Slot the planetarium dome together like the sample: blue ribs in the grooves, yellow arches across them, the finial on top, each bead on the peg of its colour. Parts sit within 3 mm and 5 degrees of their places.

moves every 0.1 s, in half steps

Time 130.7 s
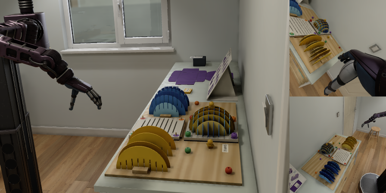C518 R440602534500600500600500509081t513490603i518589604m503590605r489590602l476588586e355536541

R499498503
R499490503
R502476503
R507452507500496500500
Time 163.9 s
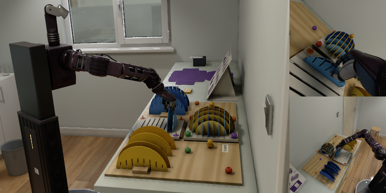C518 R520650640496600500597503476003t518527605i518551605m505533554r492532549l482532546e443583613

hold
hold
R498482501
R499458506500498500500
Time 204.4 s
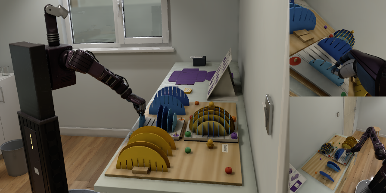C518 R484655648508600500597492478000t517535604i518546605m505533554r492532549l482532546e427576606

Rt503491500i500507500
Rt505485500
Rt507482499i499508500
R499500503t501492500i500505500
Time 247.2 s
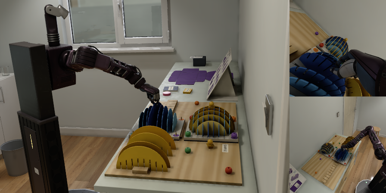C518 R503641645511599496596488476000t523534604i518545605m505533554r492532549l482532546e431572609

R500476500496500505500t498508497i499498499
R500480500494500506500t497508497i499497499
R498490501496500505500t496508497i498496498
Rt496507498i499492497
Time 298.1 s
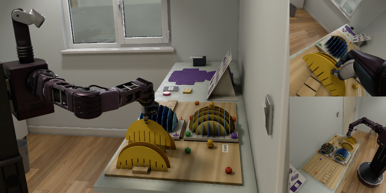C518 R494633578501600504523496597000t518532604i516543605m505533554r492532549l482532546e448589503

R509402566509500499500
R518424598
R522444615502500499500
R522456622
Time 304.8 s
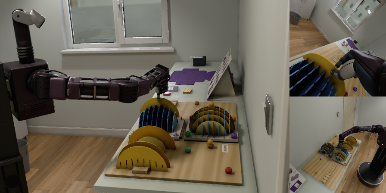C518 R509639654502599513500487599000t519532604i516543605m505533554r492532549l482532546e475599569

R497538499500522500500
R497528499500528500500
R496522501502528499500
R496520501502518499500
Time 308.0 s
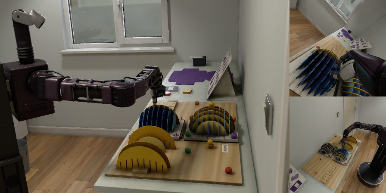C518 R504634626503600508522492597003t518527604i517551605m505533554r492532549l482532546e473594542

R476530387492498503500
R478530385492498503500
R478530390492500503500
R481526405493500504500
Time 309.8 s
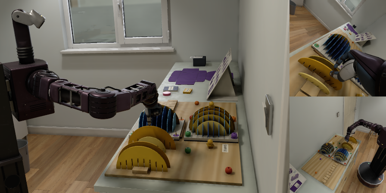C518 R497644592500600500522500598003t518527604i517551605m505533554r492532549l482532546e459594514

hold
hold
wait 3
R498512501501500502500
R497524502
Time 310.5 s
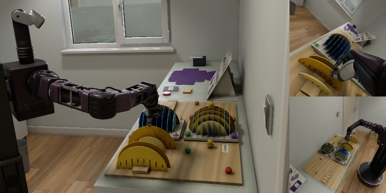C518 R497645592500600500522500598003t518527604i517551605m505533554r492532549l482532546e459594514

R497528502
R498526501
R498516501
hold
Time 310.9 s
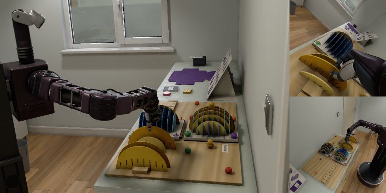C518 R497650592500600500522500598003t518527604i517551605m505533554r492532549l482532546e459596514

hold
hold
Rt500507500i500493499
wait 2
Rt500503500
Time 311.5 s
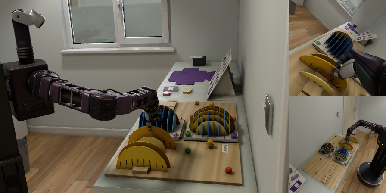C518 R497650592500600500522500598000t518532605i517545605m505533554r492532549l482532546e459596514

Rt500504499i500497499
Rt499506499i501495499
Rt499508498i501494498
Rt499508497i500493497
Rt499509496i499492496
Ri498491496
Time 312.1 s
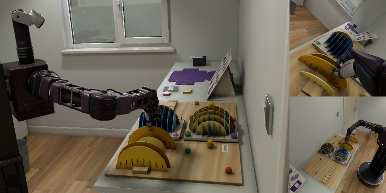C518 R497650592500600500522500598000t518533604i518544605m505533554r492532549l482532546e459596514

hold
hold
R498482501
R498460501
R498428501503500498500
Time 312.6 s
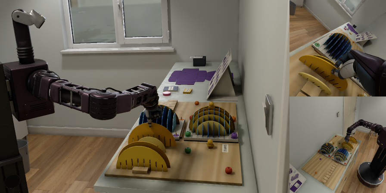C518 R497644592500600501522499598000t517533604i518544605m505533554r492532549l482532546e459595514

R498402504508500497500e495470489
R501392523511500498500
R507396551509500499500
R512414581504500499500
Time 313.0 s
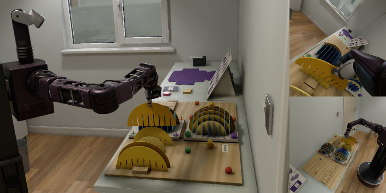C518 R499622599501600507522493597000t517533604i518544605m505533554r492532549l482532546e460590515

R515430600503500501500
R517440611502500499500
R517446611
R517446613
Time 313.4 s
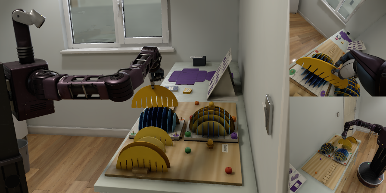C518 R503610622501600508522492597000t517533604i518544605m505533554r492532549l482532546e471586535

R515450612
R515466612
R515486607e508482604
R509524573e503500563
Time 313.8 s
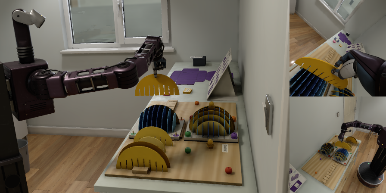C518 R507604645501600508522492597000t517533604i518544605m505533554r492532549l482532546e476582559

R504552536
R502554506
R500538500
R497518499
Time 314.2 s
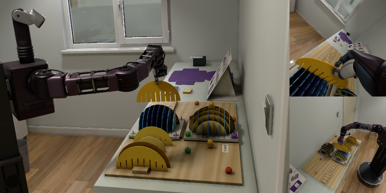C518 R508614647501600508522492597000t517533604i518544605m505533554r492532549l482532546e476586562

hold
hold
hold
hold
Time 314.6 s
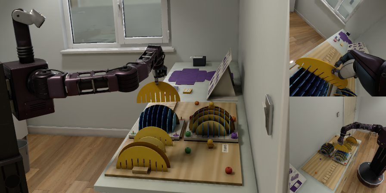C518 R508615647502600508522492597000t517533604i518544605m505533554r492532549l482532546e476586562

hold
hold
hold
hold
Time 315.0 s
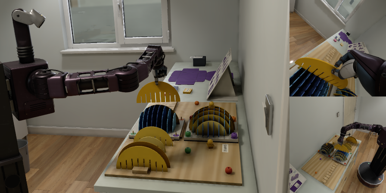C518 R508615647502600508522492597000t517533604i518544605m505533554r492532549l482532546e476586562

R496498501
hold
hold
hold
hold
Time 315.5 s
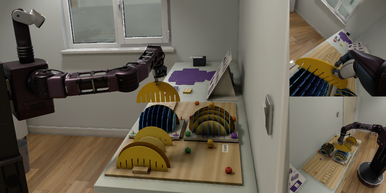C518 R508615647502600508522492597000t517533604i518544605m505533554r492532549l482532546e476586562

hold
hold
R496498501498504501500
R496498501498508501500
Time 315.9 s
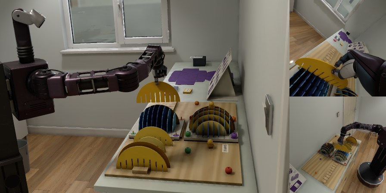C518 R507615647501600507524493597000t517533604i518544605m505533554r492532549l482532546e476586562

R497498502498508501500
R497498502498508501500
R497498502496510501500
R496498501496510501500
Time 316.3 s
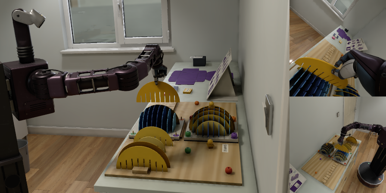C518 R507614647501600505531495595000t517533604i518544605m505533554r492532549l482532546e476585562

hold
hold
hold
R498498501
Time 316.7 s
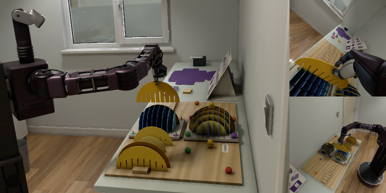C518 R507614647501600505532495595000t517533604i518544605m505533554r492532549l482532546e476585562

hold
hold
hold
R496510501
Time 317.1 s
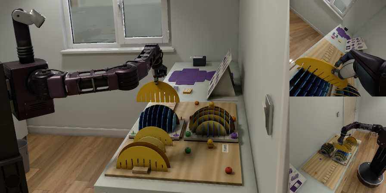C518 R507615647501600505532495595000t517533604i518544605m505533554r492532549l482532546e476585563

R496518501
R497520499
R497514499
R497512499
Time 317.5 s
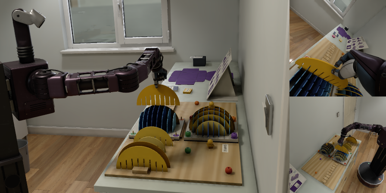C518 R507619647501600505532495595000t517533604i518544605m505533554r492532549l482532546e476587562

R497512502
hold
hold
R497498499
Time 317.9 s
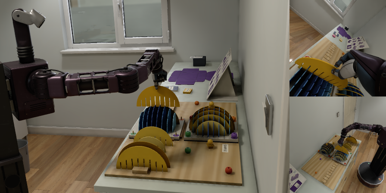C518 R507620648501600505532495595000t517533604i518544605m505533554r492532549l482532546e476588562

hold
R497500499
R498514501
R498530501501500502500
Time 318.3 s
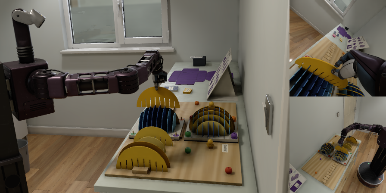C518 R507622647501600505532495595000t517533604i518544605m505533554r492532549l482532546e476588562

R496542501
R496550501
R496554501e500524500
R498556501e498524497
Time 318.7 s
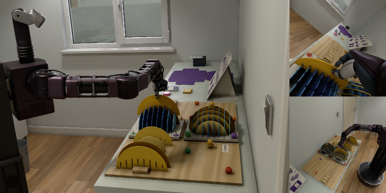C518 R507633647500600505532495595000t517533604i518544605m505533554r492532549l482532546e476593561

R497550499507496500500e498526489
R496544498515492497500
R496536498521488496500
R498528497523486495500
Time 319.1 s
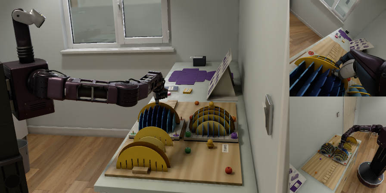C518 R507642647501599517525484595000t517533604i518544605m505533554r492532549l482532546e475600558

R497522499517490496500
R497518499508496497500
hold
hold
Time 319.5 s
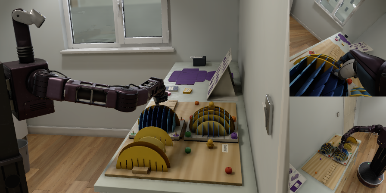C518 R507646647502597522522478595000t517534604i518545605m505533554r492532549l482532546e474604556

hold
Rt503494500i500506500
Rt506490499i500508500
Rt508487499i499508500
Rt503493500i500506500
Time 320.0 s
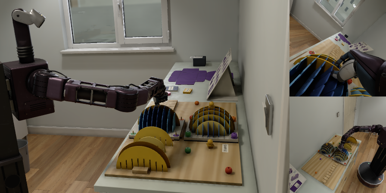C518 R507646647502597522522478595004t522525603i518551605m505533554r492532549l482532546e474604556

Rt497500501i500501500
Rt493507502i500498501
Rt494506501
Rt498503500
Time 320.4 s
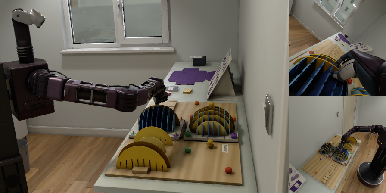C518 R507646647502597522522478595003t518527605i517552606m505533554r492532549l482532546e474604556

hold
Rt501499500
hold
Rt500499500
Rt500499500
R498482501
R497462499
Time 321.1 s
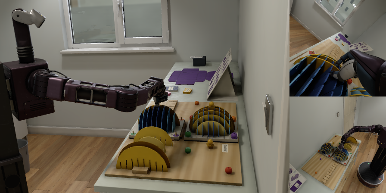C518 R507644647502597522522478595003t518527605i517551606m505533554r492532549l482532546e474604556

R494432487
R492418469497500499500
R485450433493500500500
R479498402489500502500
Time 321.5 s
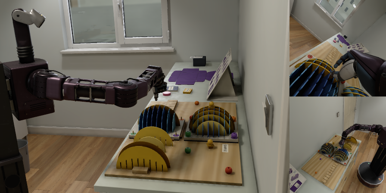C518 R506632640502598520522480595003t518527605i517551606m505533554r492532549l482532546e474598548

R476532387488500503500e477496405
R478544385487498502500e469496405
R477548388487498502500e465500413
R476550387487500502500e459500415
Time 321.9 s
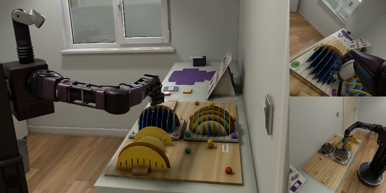C518 R501640615501599511522489597003t518527605i517551606m505533554r492532549l482532546e468597528

R477548388488500500500e455494420
R478546393488500500500
R480540408489500502500
R484532424491500501500
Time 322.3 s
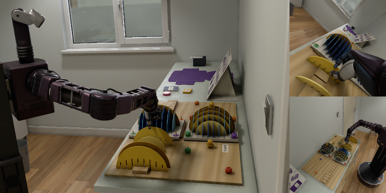C518 R497650592501600503522496597003t518527605i517551606m505533554r492532549l482532546e458596513

R489522450494500502500
R492514469496500501500
R496506486
hold
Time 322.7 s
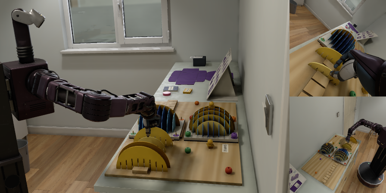C518 R495653584500600500522499597003t518527605i517551606m505533554r492532549l482532546e454594509

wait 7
R499500503
hold
hold
R498500501
hold
hold
hold
hold
hold
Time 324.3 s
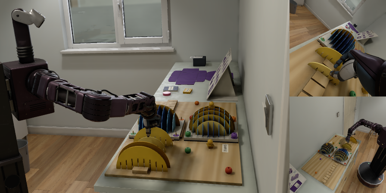C518 R495653584500600500522500597003t518527605i517551606m505533554r492532549l482532546e454595509

R498512501
R500524500498500501500
R500530500
R499526503
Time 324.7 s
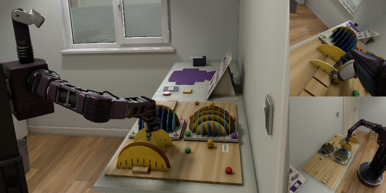C518 R496658584500600500522500597003t518527605i517551606m505533554r492532549l482532546e455596510

R497514502
hold
hold
hold
Rt500507500i500493499
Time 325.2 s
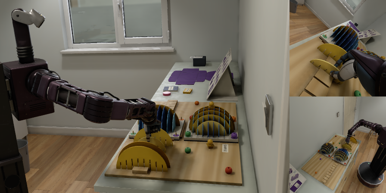C518 R495659584500600500522500597003t518527605i517551606m505533554r492532549l482532546e455596510

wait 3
Rt500504499i500496499
Rt501506498i500495498
Rt501507497i500493497
Rt501508496i500494497
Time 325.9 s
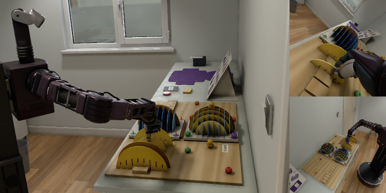C518 R495659584500600500522500597000t518533604i518545605m505533554r492532549l482532546e455596510

Ri500494497
Rt500509496i499493496
hold
hold
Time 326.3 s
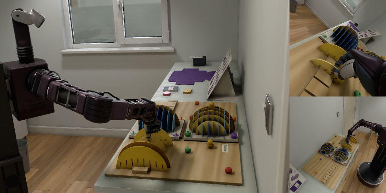C518 R495659584500600500522500597000t518534604i518545604m505533554r492532549l482532546e455596510

R499480503
R499456503
R499424506506500498500
R501398516512500497500
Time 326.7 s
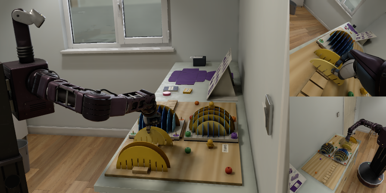C518 R496648585501600503523497597000t518534603i518545604m505533554r492532549l482532546e454594509

R504398547511498498500
R511412583507498500500
R517426606e558500574
R516434616e561494589
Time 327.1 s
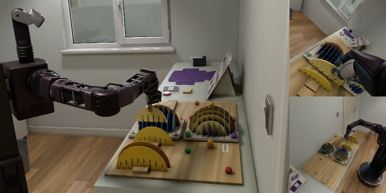C518 R499629603501600507522493597000t518534603i518545604m505533554r492532549l482532546e461593517

R515446619e557492599
R515464614e548494600
R510508582e530504571
R505550544
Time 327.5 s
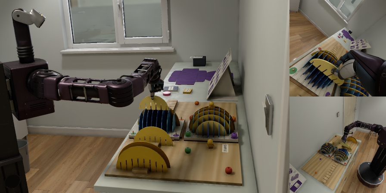C518 R502627623501600507522493597000t518534603i518545604m505533554r492532549l482532546e471592536

R501556516
R498540504
R497518499
hold
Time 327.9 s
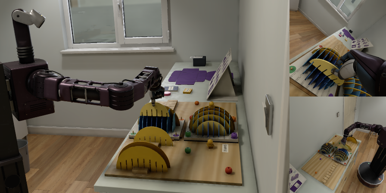C518 R503634624501600507522493597000t518534603i518545604m505533554r492532549l482532546e472596538

R496500501
hold
hold
R497498499
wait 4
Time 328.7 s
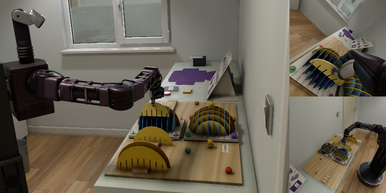C518 R502634624501600507522493597000t518534603i518545604m505533554r492532549l482532546e472596538

R497508502494500499500
R497518502490498499500
R498520504
R498516504497500499500
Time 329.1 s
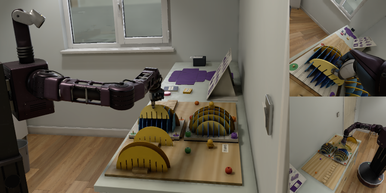C518 R502637624501600503521497598000t518534603i518545604m505533554r492532549l482532546e472596539

R497512499
R497512499
hold
hold
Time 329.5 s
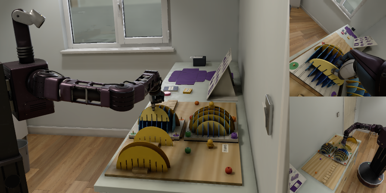C518 R502640624501600502521497598000t518534603i518545604m505533554r492532549l482532546e472597539

hold
hold
R497498499
hold
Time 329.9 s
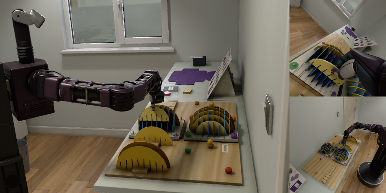C518 R502640624501600502521497598000t518534603i518545604m505533554r492532549l482532546e472597539

R496498501
R496498501
hold
hold
R496514501
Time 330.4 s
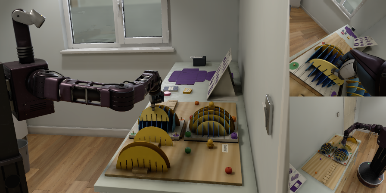C518 R502639624501600502521497598000t518534603i518545604m505533554r492532549l482532546e472597539

R496532501
R497546499
R497552499503500498500
R496542498520500494500
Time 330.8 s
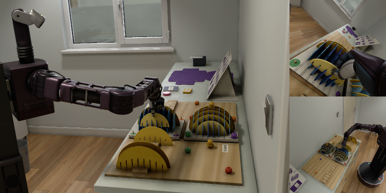C518 R502648624501600503521497598000t518534603i518545604m505533554r492532549l482532546e471601539

R497526495535502491500
R496518493539502491500
R497514495535500491500
R496516498523500495500
